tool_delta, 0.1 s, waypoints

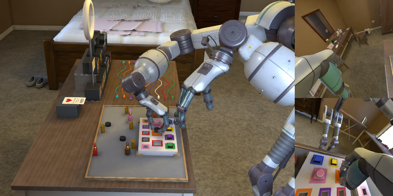R 61 897 1429, 0 100 1, 91 1 -42, 20, tips 21 36 153, 34 76 154, 8 78 154. L 154 532 937, 0 100 0, 74 0 67, 119, tips 22 14 152, 30 -130 154, 6 -130 154. Camera 962, 1 46 89, 100 -2 0

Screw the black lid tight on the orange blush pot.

R501500499499499545486t502516496i499493498m500492497 L500500500500501501500
